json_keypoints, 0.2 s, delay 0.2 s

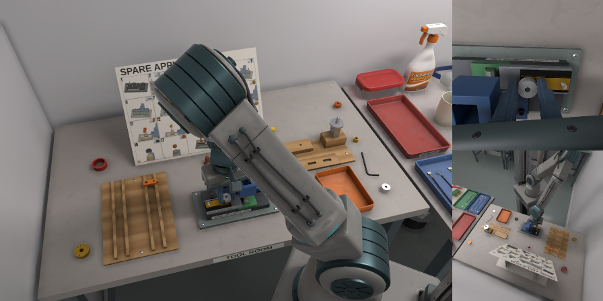R 380 -172 873, 0 0 -100, 69 72 0, 23. Base. Camera 102 371 1677, 31 -62 -72, -90 -43 -2
{"arm": {"points": [379.9, -171.4, 992.8, 365.2, -187.2, 872.8, 395.0, -156.1, 872.7]}, "base": [0.0, 0.0, 0.000]}

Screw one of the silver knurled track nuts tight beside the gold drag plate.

{"arm": {"points": [379.9, -171.4, 992.7, 360.2, -192.6, 872.7, 400.1, -150.5, 872.7]}, "base": [0.1, 0.0, 0.000]}
